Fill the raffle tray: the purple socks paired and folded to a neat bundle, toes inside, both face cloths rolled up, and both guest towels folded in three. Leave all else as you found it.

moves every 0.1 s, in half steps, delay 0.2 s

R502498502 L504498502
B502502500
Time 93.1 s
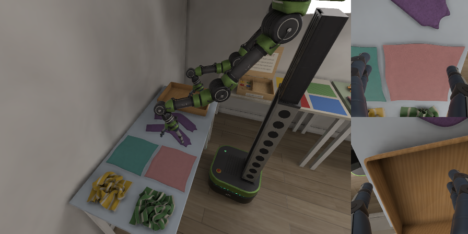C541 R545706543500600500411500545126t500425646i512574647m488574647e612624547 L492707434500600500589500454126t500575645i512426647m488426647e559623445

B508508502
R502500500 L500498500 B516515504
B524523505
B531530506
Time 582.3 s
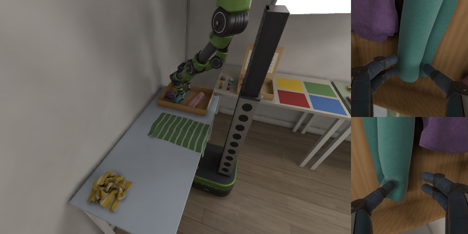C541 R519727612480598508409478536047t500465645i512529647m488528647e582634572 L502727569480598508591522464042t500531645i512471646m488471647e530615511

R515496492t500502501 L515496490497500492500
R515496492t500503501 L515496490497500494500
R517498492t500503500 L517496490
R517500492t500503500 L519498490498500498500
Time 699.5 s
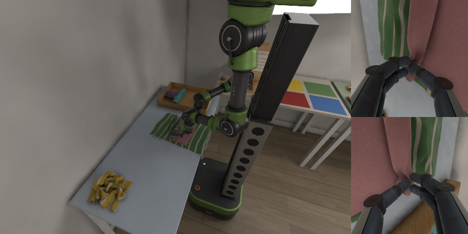C541 R516728508433569527436428526000t500492646i512510648m488507648e616634511 L497728464433569527564572475000t500506646i512492648m488492648e566635391

R494510503506500513500 L492510503506500513500
R498514502503500510500 L496514500503500510500
R504512500 L504514498
R510510497 L509510495
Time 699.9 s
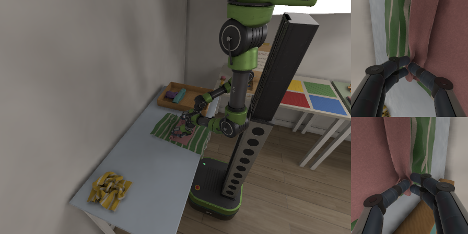C541 R514729508428563529442422523000t500492646i512510648m488507648e615634512 L495729464427562529558578477000t500506646i512492648m488492648e565635391

R515506494 L515506492
R519502494 L519504492
R523500493 L521502492
R523500493 L521500492
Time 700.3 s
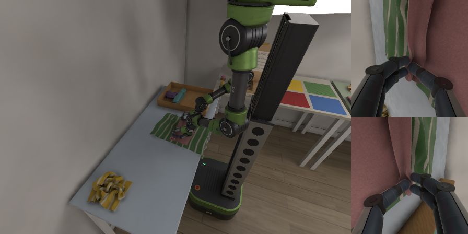C541 R516731508427562529443422523000t500492646i512510648m488507648e616634513 L497731463427561529557579477000t500506646i512492648m488492648e565635390

R515500494 L515498492
L509500495
hold
R502500500
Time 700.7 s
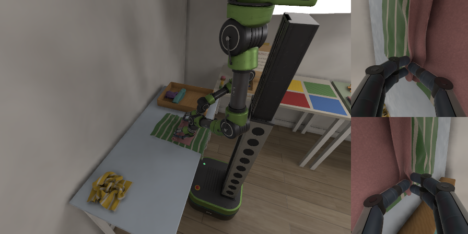C541 R519731507427562529443422523000t500492646i512510648m488507648e618634514 L500731462427561529557579477000t500506646i512492648m488492648e566634388

hold
hold
hold
hold
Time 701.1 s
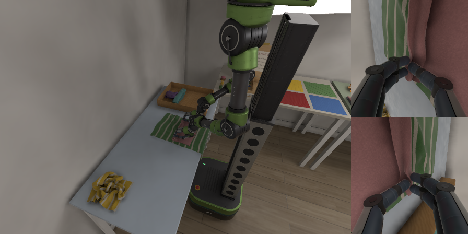C541 R519731507427562529442422523000t500492646i512510648m488507648e618634514 L500731462427561529557579477000t500506646i512492648m488492648e566634388

hold
hold
hold
hold
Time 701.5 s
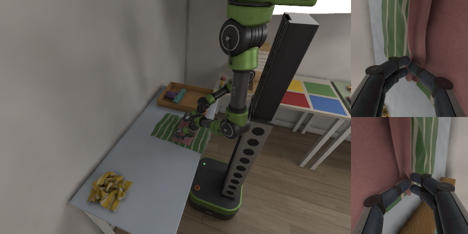C541 R519731507427562529442422523000t500492646i512510648m488507648e618634514 L500731462427561529557579477000t500506646i512492648m488492648e566634388

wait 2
R500490500502500502500 L500490500502500502500
R498480500505500506500 L498480500502500504500
R496472502505500509500 L496472500503500510500
R494468503506500513500 L494468503506500513500
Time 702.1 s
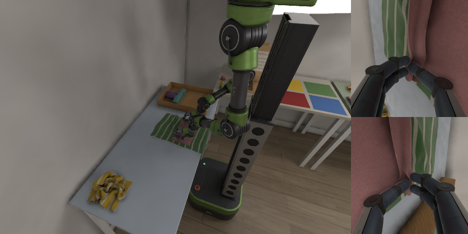C541 R519730507427561529443421523000t500492646i512510648m488507648e619634514 L500730462426561529557579477000t500506646i512492648m488492648e566634387

R494466503506500517500 L494466503506500517500
R494468503508500519500 L494468503508500519500
R496478500506500515500 L496478502
L498488500
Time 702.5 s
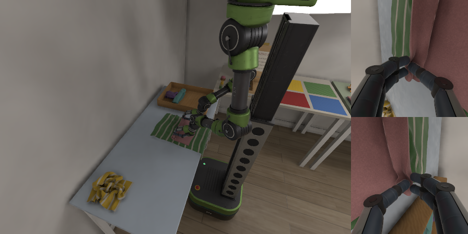C541 R518725507422555531449416520000t500492646i512510648m488507648e621633516 L499725463422554531550584480000t500506646i512492648m488492648e567633384

R500496500
L500498500500500502500
hold
hold
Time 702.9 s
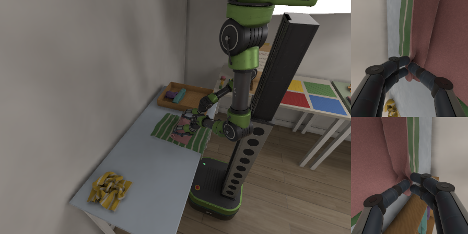C541 R517722507420550532454413518000t500492645i512510648m488507648e622633517 L498722463420550532547586482000t500506646i512492648m488492648e567633383

hold
R502508500 L502508500
R504516498 L504516498
R506520497 L506522497
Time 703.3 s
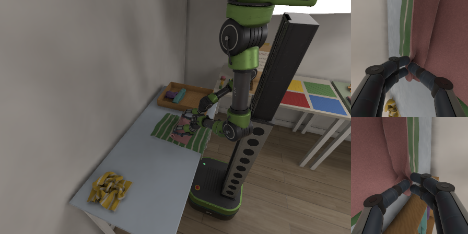C541 R517723507420550532454413518000t500492645i512510648m488507648e622633517 L498723463420550532546587482000t500506646i512492648m488492648e567633383

R508520497 L508522497
R512516497 L512516497
R515512494 L513512494
R517508494500500498500 L517506492500498498500
